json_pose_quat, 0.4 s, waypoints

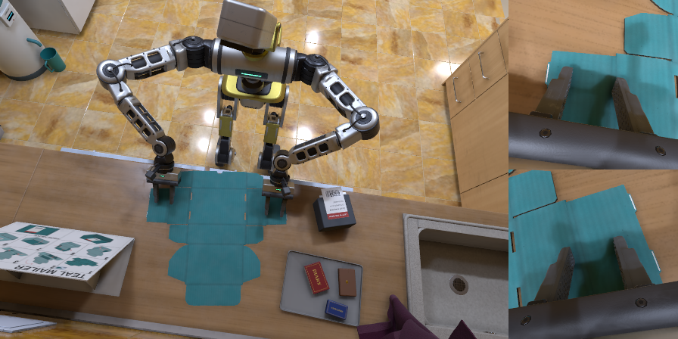R 562 -251 19, 71 2 -70, 3 -100 0, 45. L 548 156 19, 70 2 -71, 3 -100 0, 45. Base. Camera 836 63 1120, -37 0 -93, -14 99 5
{"right": {"position": [0.562, -0.251, 0.019], "rotation": [0.006, -0.923, -0.013, -0.384], "gripper": 0.045}, "left": {"position": [0.548, 0.156, 0.019], "rotation": [0.006, -0.925, -0.013, -0.380], "gripper": 0.045}, "base": [0.000, 0.000, 0.000]}

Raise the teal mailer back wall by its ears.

{"right": {"position": [0.512, -0.246, 0.015], "rotation": [-0.020, -0.925, 0.056, -0.376]}, "left": {"position": [0.559, 0.161, 0.014], "rotation": [-0.023, -0.926, 0.054, -0.374]}}
